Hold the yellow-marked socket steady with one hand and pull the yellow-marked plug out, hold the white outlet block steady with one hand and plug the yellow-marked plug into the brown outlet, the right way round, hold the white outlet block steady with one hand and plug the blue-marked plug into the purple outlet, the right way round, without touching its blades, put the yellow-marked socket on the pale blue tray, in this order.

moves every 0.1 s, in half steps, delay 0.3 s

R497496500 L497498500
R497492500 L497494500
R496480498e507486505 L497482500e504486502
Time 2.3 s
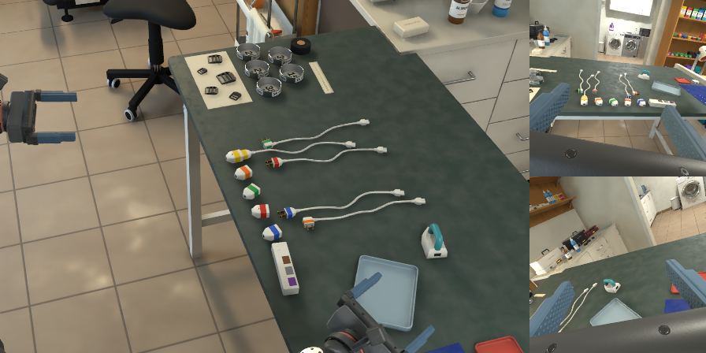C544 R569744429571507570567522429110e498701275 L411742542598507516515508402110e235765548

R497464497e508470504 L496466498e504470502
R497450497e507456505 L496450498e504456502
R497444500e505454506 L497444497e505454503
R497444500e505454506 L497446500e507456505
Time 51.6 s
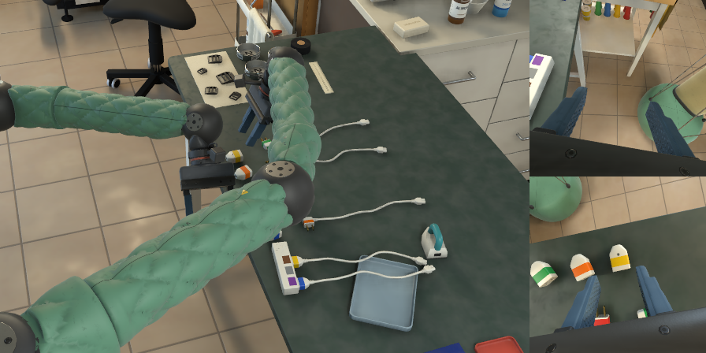C544 R500792586460590485464500593044e515722468 L484778498513566426402500482072e355757567

R499496498
hold
hold
hold
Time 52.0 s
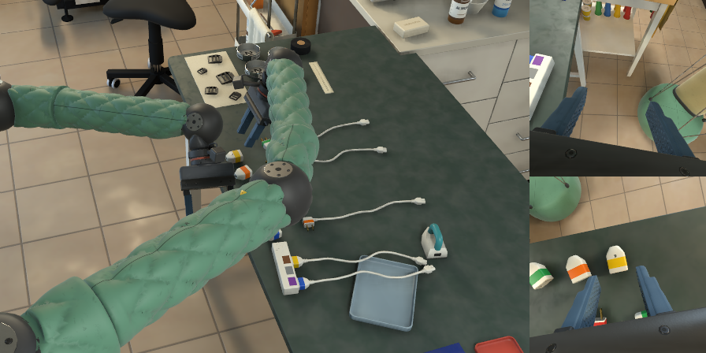C544 R499793587460590485464500593044e514723469 L484778498513566426402500482072e355757567

hold
L500498497
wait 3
R493508495
R488520495
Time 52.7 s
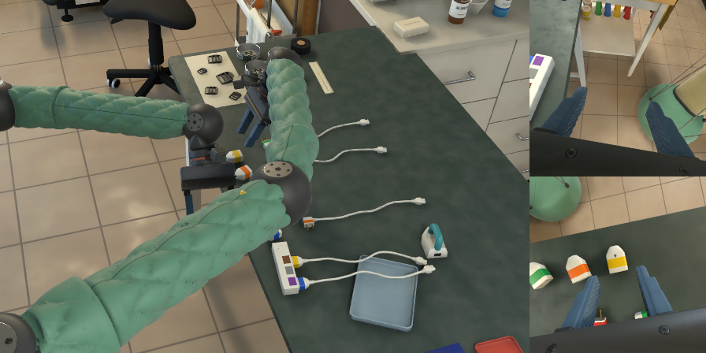C544 R499793587460590485464500593044e514723469 L485778498513566426402500482072e356758567

R482536491
R478546489
R480546488500498500500e478532518
R482536491
R486522493 L497496497
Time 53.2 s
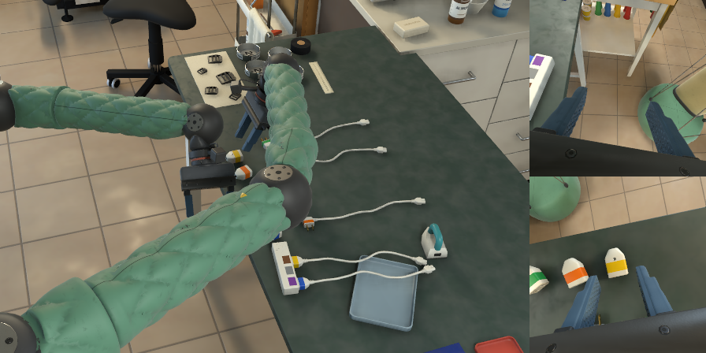C544 R497797586460590485464500593044e514726468 L485778498513566426402500482072e356758567

R491512495
hold
hold
R499496498502500499460
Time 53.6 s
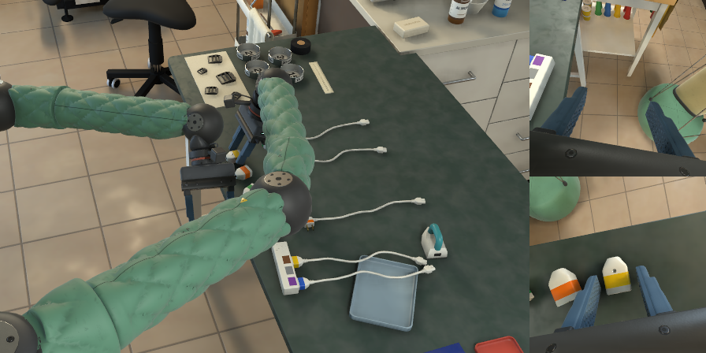C544 R494806585460590484463500593044e514729468 L485778498513566426402500482072e356757567

R499498498500500500460
R500496497500500500460
R497498497 L499498498
hold
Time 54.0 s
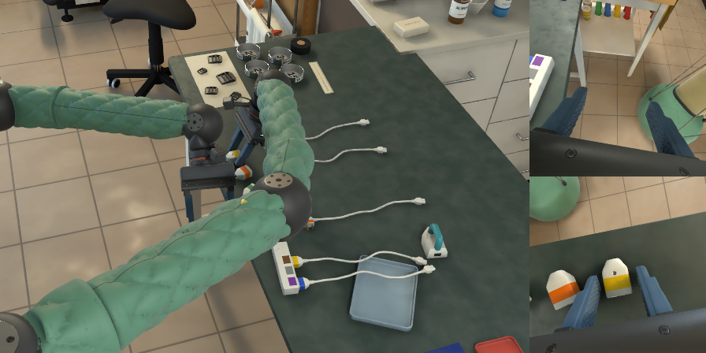C544 R494806585460591485463500593041e514729468 L485778498513566426402500482072e356757567

hold
hold
R497490497
R501480494500502500500
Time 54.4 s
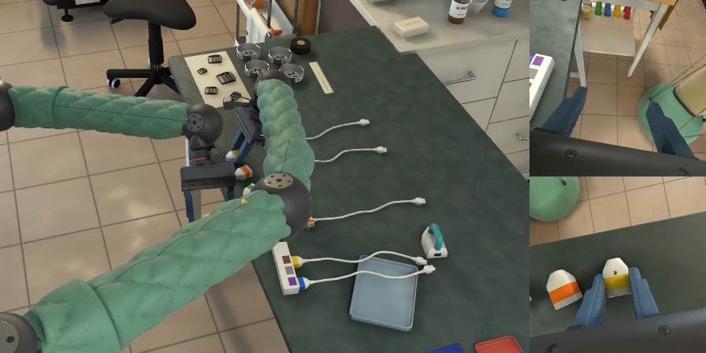C544 R494806585460590485463500593027e514729468 L485778498513566426402500482072e356757567

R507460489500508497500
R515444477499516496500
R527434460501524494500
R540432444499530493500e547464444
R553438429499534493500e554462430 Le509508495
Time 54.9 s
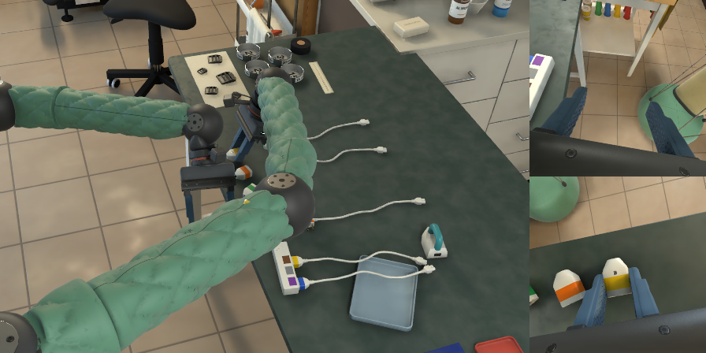C544 R495803584461591486466500594027e516727466 L485778498513566426402500482072e356757567

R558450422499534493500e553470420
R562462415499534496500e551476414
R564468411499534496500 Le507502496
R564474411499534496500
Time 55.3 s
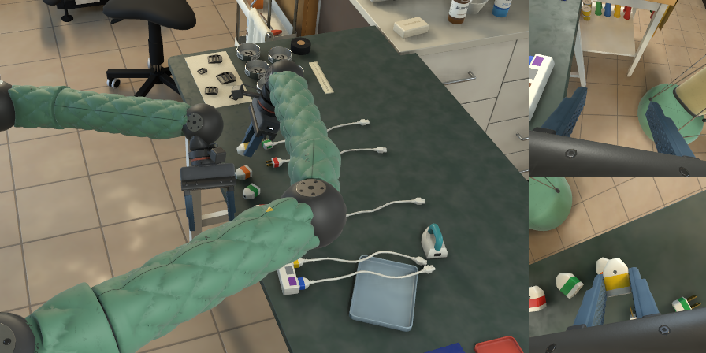C544 R502790573463593493486502599027e529717450 L485778497513566426402500482072e356757567

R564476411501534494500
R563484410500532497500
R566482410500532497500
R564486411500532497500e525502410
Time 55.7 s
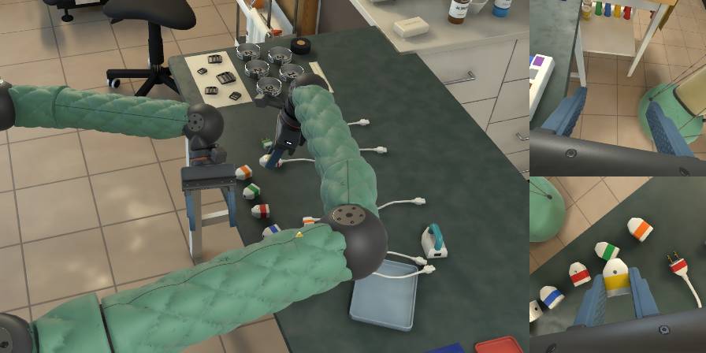C544 R517783555466594502512501599027e541709427 L485778498513566426402500482072e356757567

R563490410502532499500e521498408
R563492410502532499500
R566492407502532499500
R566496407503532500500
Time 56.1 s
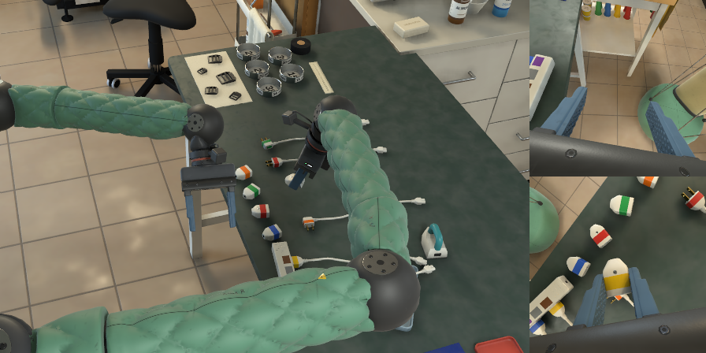C544 R531781536470595511535500594027e549708403 L485778497513566426402500482072e355757567

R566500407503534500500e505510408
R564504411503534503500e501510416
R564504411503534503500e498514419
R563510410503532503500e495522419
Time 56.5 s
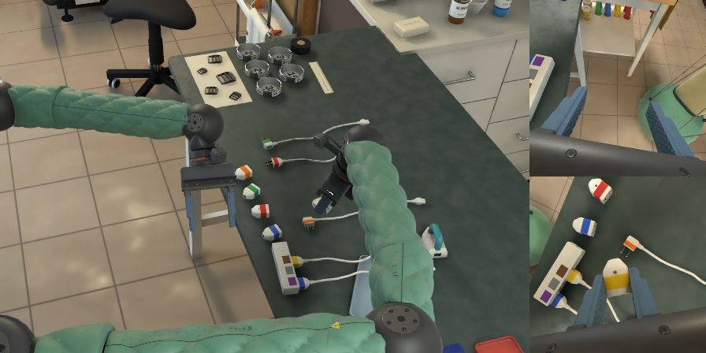C544 R545780516474595519556498583027e552709379 L485778497513566426402500482072e355757567

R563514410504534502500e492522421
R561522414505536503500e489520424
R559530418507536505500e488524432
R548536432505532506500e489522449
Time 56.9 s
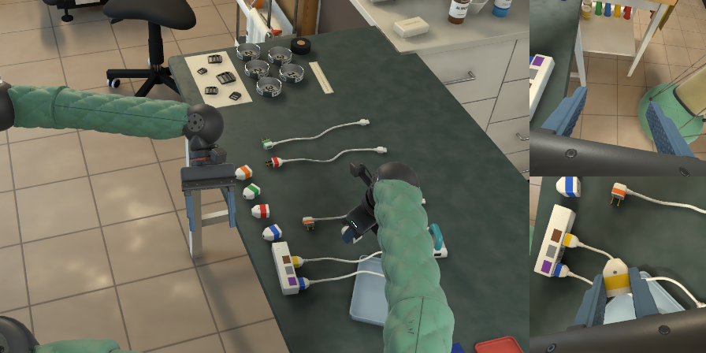C544 R560782497478594527575498566027e551711358 L485778497513566426402500482072e355757567

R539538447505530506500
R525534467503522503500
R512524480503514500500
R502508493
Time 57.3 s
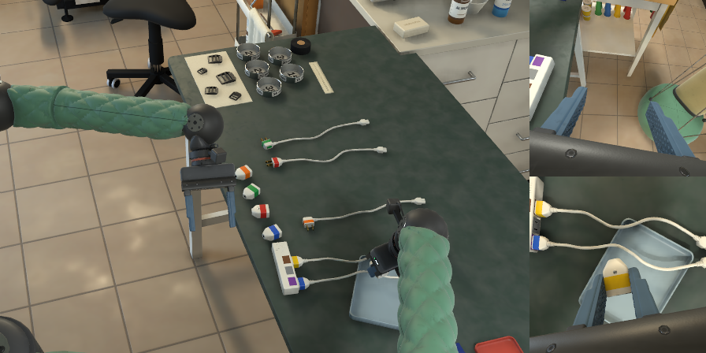C544 R572788480483592536589499545027e548715340 L485778497513566426402500482072e355757567

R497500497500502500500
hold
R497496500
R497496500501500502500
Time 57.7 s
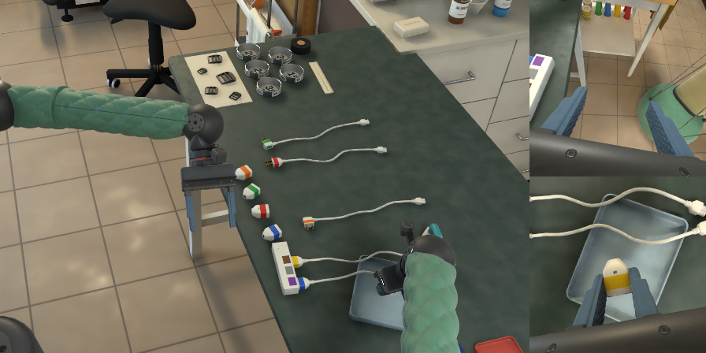C544 R576795476486591540594500535027e547717335 L485778497513566426402500482072e355757567

R497504500504500502500
R499514498507500502500
R497526500510500502500
R497534500511500504500
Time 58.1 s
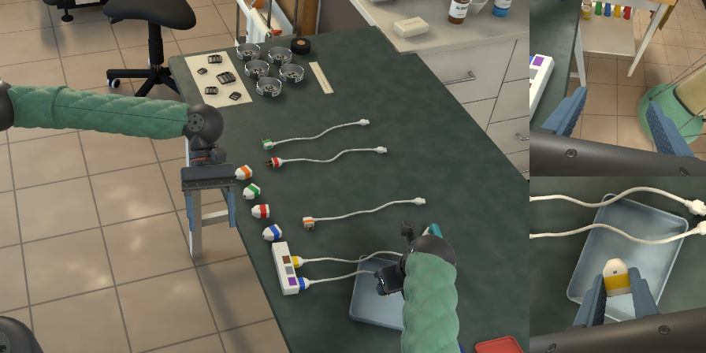C544 R576795476485590540594500534027e547717335 L485778497513566426402500482072e355757567

R497534500510500502500
R497528500507502502500
R496516498
R496506498503500500500
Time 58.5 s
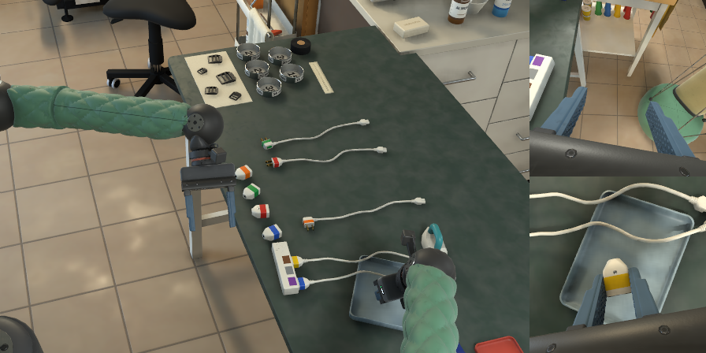C544 R576800476483588545594500535027e546719334 L485778497513566426402500482072e355757567

hold
hold
hold
R497500500497500500511
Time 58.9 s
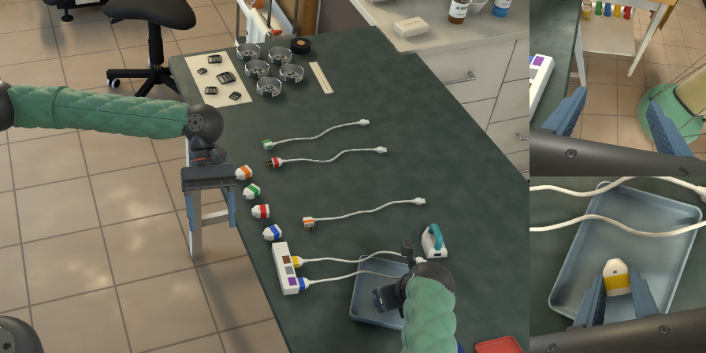C544 R576805476482586549594500534027e546721333 L485778497513566426402500482072e355757567

R496500498
R498492494
R500480490
R503462482
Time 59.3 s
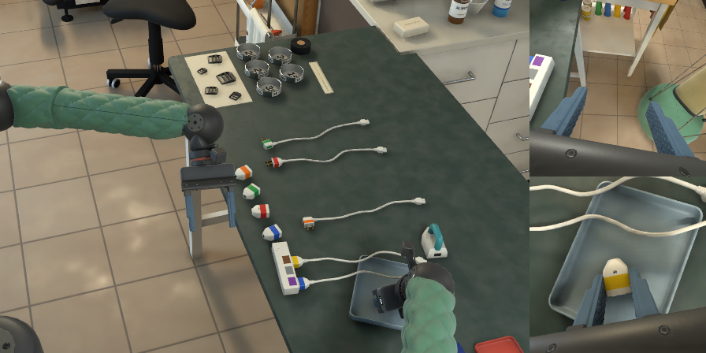C544 R576805476482586548594500534031e546721333 L485778497513566426402500482072e355757567

R504442476500498500534
R507422474e494484487 Le512504495
R509410470
R507410474
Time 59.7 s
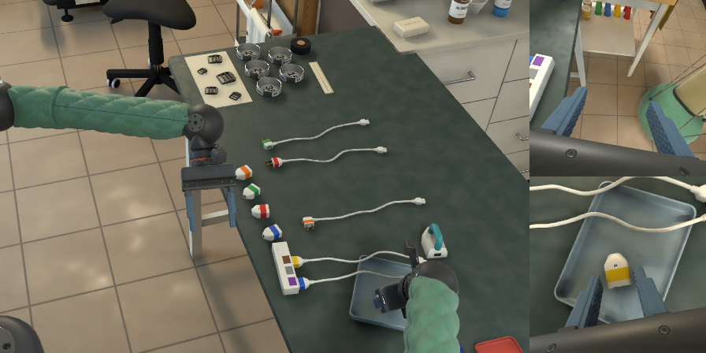C544 R577801473482586548594500534048e546720331 L485778497513566426402500482072e355757567

R504426479
R501442489
R499462493
hold
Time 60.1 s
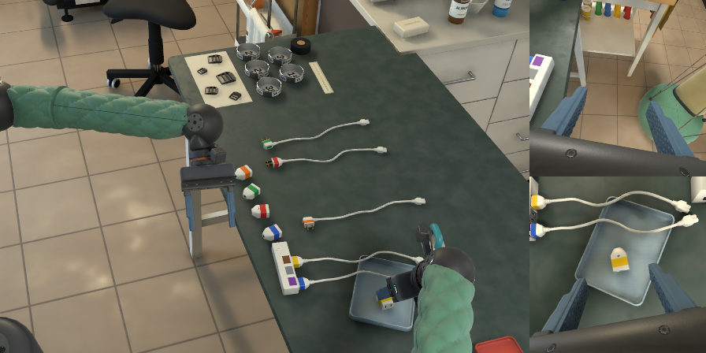C544 R579783467482586548594500535072e543718324 L485778497513566426402500482072e355757567

R499492498
hold
hold
hold
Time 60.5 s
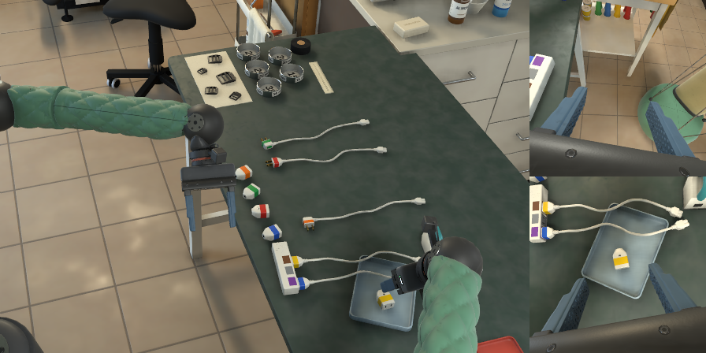C544 R579777466482586548594500535072e542717322 L485778497513566426402500482072e355757567

hold
R496496498
hold
hold
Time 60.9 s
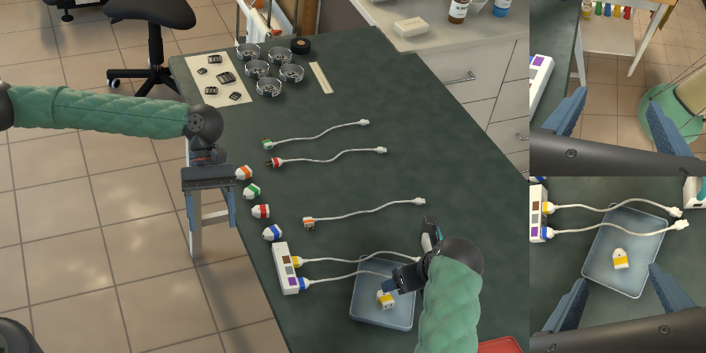C544 R580777466482586548594500535072e542717322 L485778497513566426402500482072e355757567

hold
R497496500
hold
hold
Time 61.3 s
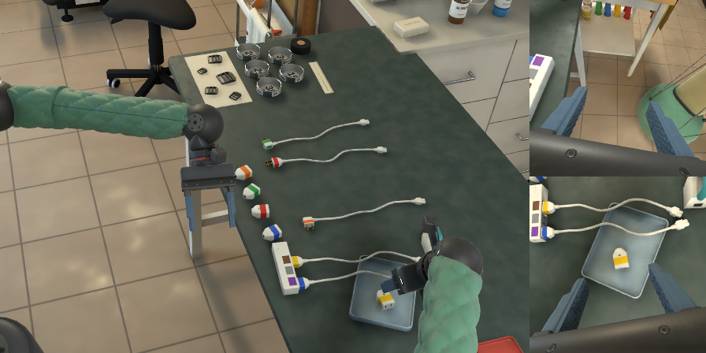C544 R579777466482586548594500535072e542717322 L485778497513566426402500482072e355757567

done
